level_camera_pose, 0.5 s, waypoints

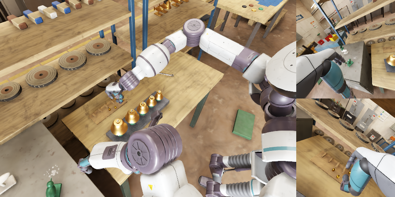R -183 888 717, 1 100 0, -80 1 59, 12, tips 24 35 133, 26 82 135, 9 54 93. L -91 555 187, 0 100 1, 99 0 -10, 119, tips 21 14 152, 30 -130 154, 6 -130 154. Base. Camera 992, 2 77 64, 100 -3 0
R454722429501600500420501559012t500500500i500500500m500500500 L477639297500600501599500490119t500500500i500500500m500500500 B500500500

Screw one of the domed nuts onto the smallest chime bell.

R452741432500600500416500555012m500500501
